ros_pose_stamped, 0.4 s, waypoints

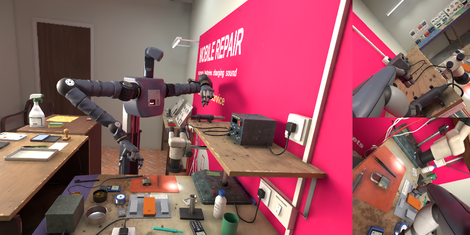R 322 -381 137, 18 -29 -94, 83 55 0, 90, tips 15 -6 124, 23 99 125, 7 99 125, -10 40 66, -21 39 59. L 490 60 469, 22 -25 -94, -63 70 -34, 46, tips 15 -16 124, 24 -77 126, 6 -77 125, -10 -40 66, -21 -39 59. Base. Camera 1062 -1046 630, -56 80 -21, 80 59 9
right_pose: {position: {x: 0.3217, y: -0.3809, z: 0.1375}, orientation: {x: 0.467, y: 0.867, z: -0.085, w: 0.152}}
right_gripper: {position: 0.0903}
right_thumb: {thumb_x: 0.0147, thumb_y: -0.0061, thumb_z: 0.1243}
right_index: {index_x: 0.0233, index_y: 0.0992, index_z: 0.1252}
right_middle: {middle_x: 0.0065, middle_y: 0.0993, middle_z: 0.1254}
right_ring: {ring_x: -0.0099, ring_y: 0.0401, ring_z: 0.0658}
right_little: {little_x: -0.0214, little_y: 0.0389, little_z: 0.0593}
left_pose: {position: {x: 0.4900, y: 0.0595, z: 0.4695}, orientation: {x: -0.351, y: 0.921, z: -0.159, w: 0.062}}
left_gripper: {position: 0.0462}
left_thumb: {thumb_x: 0.0152, thumb_y: -0.0160, thumb_z: 0.1243}
left_index: {index_x: 0.0236, index_y: -0.0775, index_z: 0.1255}
left_middle: {middle_x: 0.0060, middle_y: -0.0770, middle_z: 0.1250}
left_ring: {ring_x: -0.0102, ring_y: -0.0403, ring_z: 0.0661}
left_little: {little_x: -0.0212, little_y: -0.0392, little_z: 0.0594}
base: {forward: 0.0000, left: 0.0000, turn_left: 0.000}

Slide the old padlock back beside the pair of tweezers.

finished: true
